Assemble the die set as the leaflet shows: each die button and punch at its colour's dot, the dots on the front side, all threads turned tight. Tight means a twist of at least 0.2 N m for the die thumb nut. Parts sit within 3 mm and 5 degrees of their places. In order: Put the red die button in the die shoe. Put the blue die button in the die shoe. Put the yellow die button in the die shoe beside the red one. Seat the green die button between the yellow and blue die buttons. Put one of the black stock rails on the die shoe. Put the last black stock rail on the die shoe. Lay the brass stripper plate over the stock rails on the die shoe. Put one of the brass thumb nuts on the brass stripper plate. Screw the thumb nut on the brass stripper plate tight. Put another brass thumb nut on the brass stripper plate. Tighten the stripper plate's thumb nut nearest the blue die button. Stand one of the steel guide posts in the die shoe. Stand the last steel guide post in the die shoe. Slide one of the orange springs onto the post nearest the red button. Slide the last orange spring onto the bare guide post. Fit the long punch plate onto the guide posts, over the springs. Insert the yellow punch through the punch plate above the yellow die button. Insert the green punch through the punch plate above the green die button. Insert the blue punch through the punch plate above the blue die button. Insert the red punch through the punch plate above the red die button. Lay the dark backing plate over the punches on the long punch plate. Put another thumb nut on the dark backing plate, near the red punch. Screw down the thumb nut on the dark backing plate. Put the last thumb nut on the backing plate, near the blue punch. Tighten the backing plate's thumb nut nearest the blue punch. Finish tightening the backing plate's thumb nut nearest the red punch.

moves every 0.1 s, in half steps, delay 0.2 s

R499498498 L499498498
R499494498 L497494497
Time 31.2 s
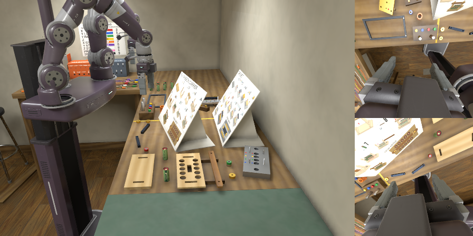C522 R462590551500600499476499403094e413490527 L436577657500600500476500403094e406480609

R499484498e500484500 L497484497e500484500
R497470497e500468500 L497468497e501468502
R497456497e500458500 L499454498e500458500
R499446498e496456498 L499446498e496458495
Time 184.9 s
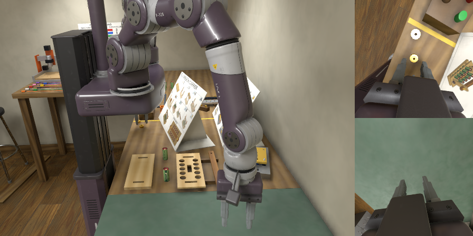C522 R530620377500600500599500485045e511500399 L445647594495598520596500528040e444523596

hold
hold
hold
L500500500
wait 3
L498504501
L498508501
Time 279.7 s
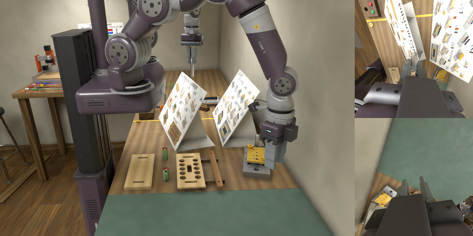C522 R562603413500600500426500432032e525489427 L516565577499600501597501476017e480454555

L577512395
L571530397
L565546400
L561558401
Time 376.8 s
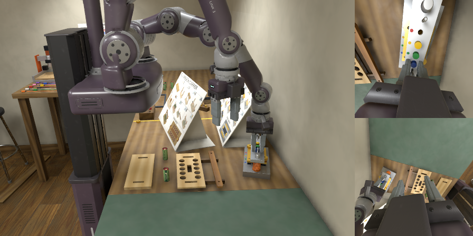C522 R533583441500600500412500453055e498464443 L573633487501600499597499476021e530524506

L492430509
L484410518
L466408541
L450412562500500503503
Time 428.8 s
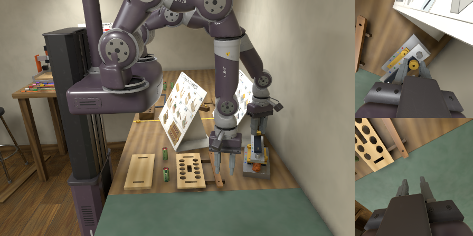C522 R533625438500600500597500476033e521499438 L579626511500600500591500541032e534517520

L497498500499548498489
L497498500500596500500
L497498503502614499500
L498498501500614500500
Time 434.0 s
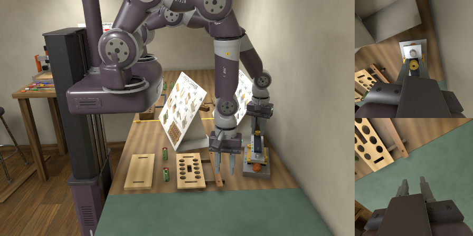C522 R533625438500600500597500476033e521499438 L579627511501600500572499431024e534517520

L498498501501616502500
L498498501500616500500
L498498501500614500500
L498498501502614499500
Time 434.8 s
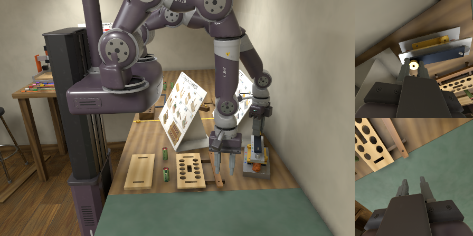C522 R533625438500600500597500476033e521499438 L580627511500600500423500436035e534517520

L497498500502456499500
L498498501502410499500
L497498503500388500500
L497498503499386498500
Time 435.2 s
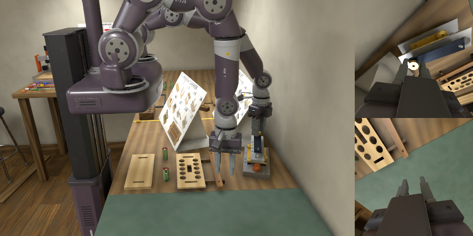C522 R533625438500600500597500476033e521499438 L579627511501600501440501420031e534517520

L497498500499384498500
L497498500500384500500
L498498501500386500500
L498498501499386498500
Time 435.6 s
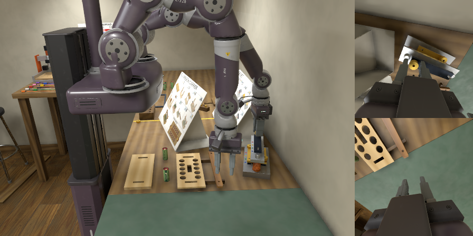C522 R533625438500600500597500476033e521499438 L579627511501600500510500401031e534517520

L497498500499386498500
L497498500500386500500
L498498501500386500500
L498498501499384498500
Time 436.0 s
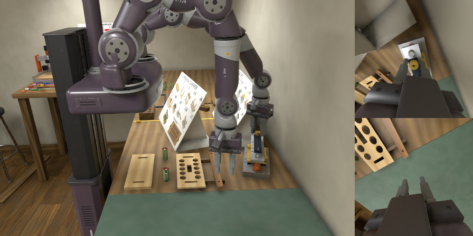C522 R533625438500600500597500476033e521499438 L579627511501600501587500451031e534517520

L498498501499386498500
L497498500499394498500
L497498500500432500500
hold
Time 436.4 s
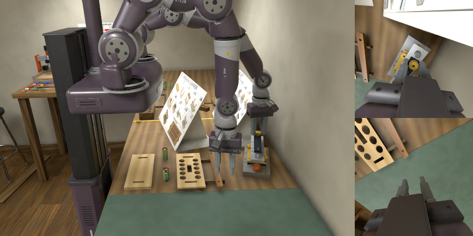C522 R533625438500600500597500476033e521499438 L579627511501600500595499531031e534517520

L498498501500496500500
hold
hold
L497498500500548500489
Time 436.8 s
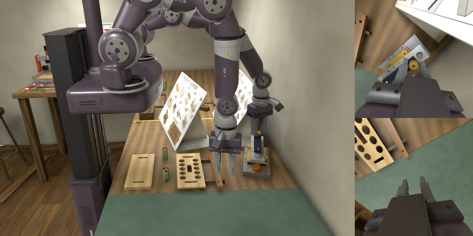C522 R533625438500600500597500476033e521499438 L579627511500600500591500542031e534517520

L497498500500596500500
L498498501500614500500
L498498501500614500500
L498498501500614500500
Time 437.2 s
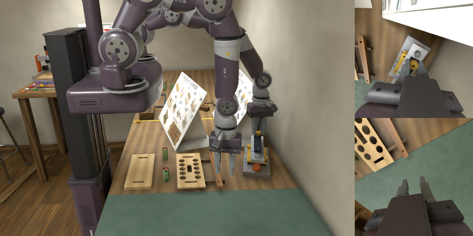C522 R533625438500600500597500476033e521499439 L579627511501600500599500488023e534517520

L498498501500616500500
L498498501500616500500
L498498501500614500500
L498498501500614500500
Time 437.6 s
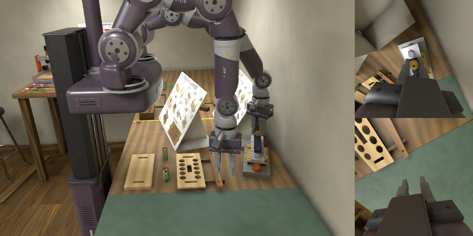C522 R533625438500600500597500476033e521499438 L579627511501600500556500417023e534517520

L498498501500610500500
L498498501500584500500
L498498501500554500500
L498498501500540500500
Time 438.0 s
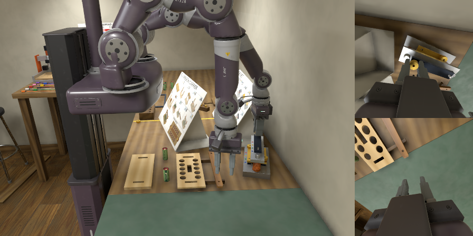C522 R533625438500600500597500476033e521499438 L579627511501600500483500401023e534517520

L497498500502538499500
L497498500502538499500
L497498500500542500500
L497498500500568500500
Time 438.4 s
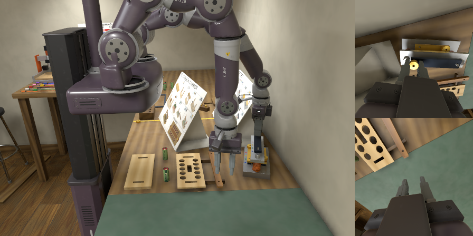C522 R533625438500600500597500476033e521499438 L579627511501600500459501409023e534517520

L498498501500590500508
L498498501500566500500
hold
hold
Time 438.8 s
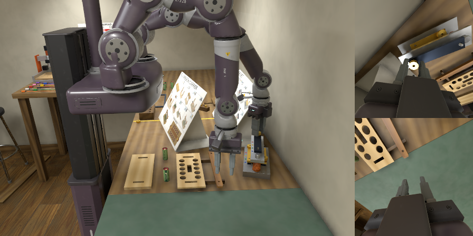C522 R533625438500600500597500476033e521499439 L580627511501600500417501444031e534517520

L496498501500492500500
L496498501500452500500
L497498500500410500500
L498498501500390500500
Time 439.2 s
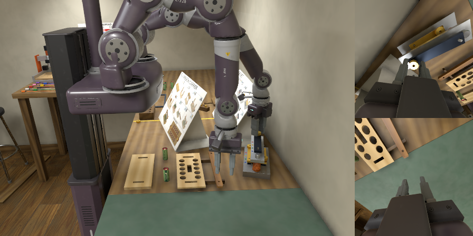C522 R533625438500600500597500476033e521499438 L579627511501600500425500433031e534517520

L498498501500386500500
L498500501500386500500
L497500500499384498500
L497498500499384498500
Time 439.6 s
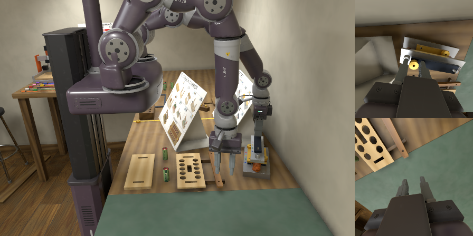C522 R533625438500600500597500476033e521499438 L579627511500600500499500400031e534517520

L497496500500384500500
L498498501500386500500
L498498501499388498500
L498498501499388498500
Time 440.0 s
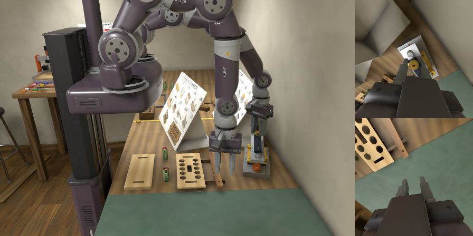C522 R533625438500600500597500476033e521499438 L579627511500600500575500434031e534517520

L498498501500386500500
L497498500500384500500
L497498500500394500500
L497498500500434500500
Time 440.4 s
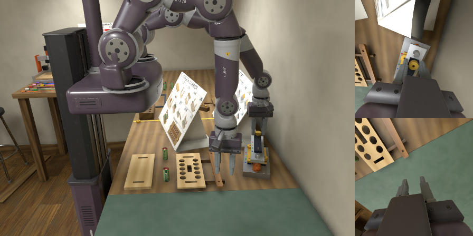C522 R533625438500600500597500476033e521499438 L579627511500600500599500513031e534517520

L498498501499474498500
hold
hold
L497498500500548500490
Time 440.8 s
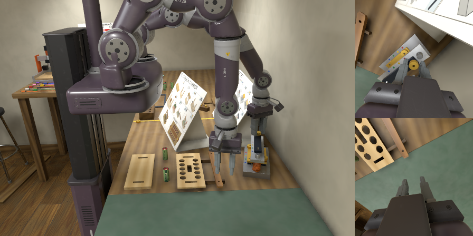C522 R533625438500600500597500476033e521499438 L579627511501600500591499542031e534517520

L497498500500596500500
L498498501500614500500
L498498501502614499500
L498498501502614499496
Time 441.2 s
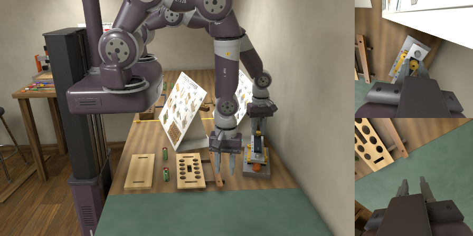C522 R533625438500600500597500476033e521499438 L579627511501600500599499488025e534517520

L498498501500614500500
L498498501501614502500
L498498501501614502500
L498498501500616500500
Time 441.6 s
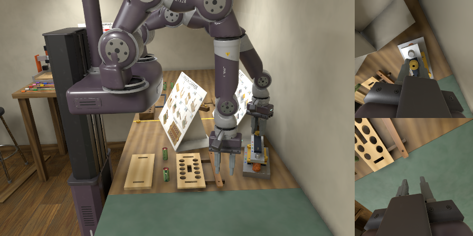C522 R533625438500600500597500476033e521499438 L579627511501600500556500417025e534517520

L497498500500616500500
L498498501502614499500
L498498501502614499500
L498498501500616500500
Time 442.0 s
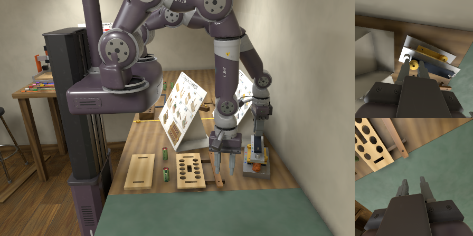C522 R533625438500600500597500476033e521499438 L579627511501600500475500403025e534517520

L498498501500608500510
L498498501500568500507
hold
L496500501
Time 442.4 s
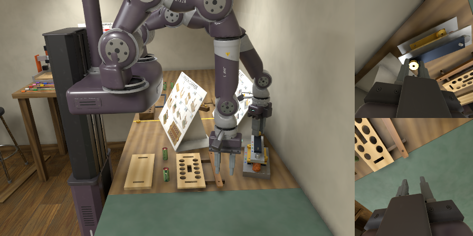C522 R533625438500600500597500476033e521499438 L580627511501600500417500444032e534517520

L496500501502492499500
L497498500500452500500
L497496500500410500500
L498498501500388500500
